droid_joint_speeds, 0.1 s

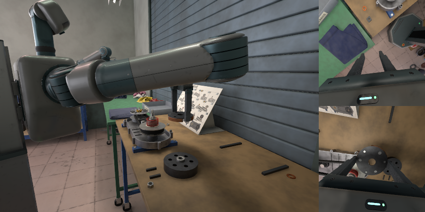R joints 109 61 -96 122 -77 94 -96, 497 -313 988, 0 -1 -100, -39 -92 0, 116. L joints 98 64 -68 116 106 -114 3, 487 380 1065, 0 0 -100, -80 -60 0, 56. Torso joints 627. Base. Camera -74 -775 1188, 67 71 -21, 73 -69 -1

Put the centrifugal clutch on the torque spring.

[0.32, -0.31, 0.15, 0.10, 0.44, 0.10, 0.46, 0.17, 0.01, -0.01, 0.00, -0.01, 0.01, -0.01, 0.00, 0.56, -0.008, 0.000, 0.000, 0.00]
